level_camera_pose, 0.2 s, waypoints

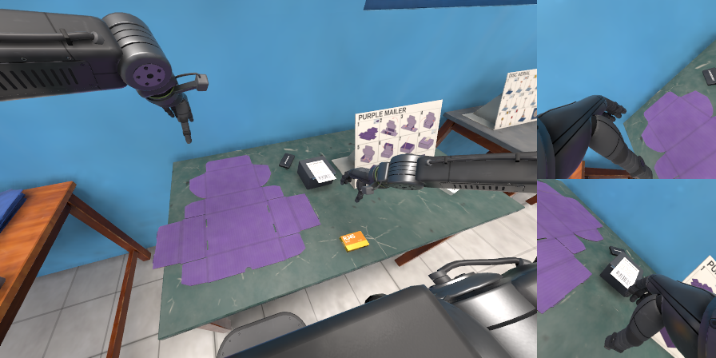R 274 467 375, 0 100 0, -29 0 96, 65, tips 13 1 105, 18 78 105, 3 78 105, -11 78 102, -23 79 90. L -200 245 397, 0 100 0, 27 0 -96, 81, tips 13 10 103, 18 -89 104, 3 -90 105, -11 -90 102, -24 -88 86. Base. Camera 1372, 0 74 67, 100 0 0
R568617344500600500471500596065t500500500i500500500m500500500r500500500l500500500 L450561349500600500527500404081t500500500i500500500m500500500r500500500l500500500 B500500500

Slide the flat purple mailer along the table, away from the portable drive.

Ri500501500r500501500l500501500 B508498499
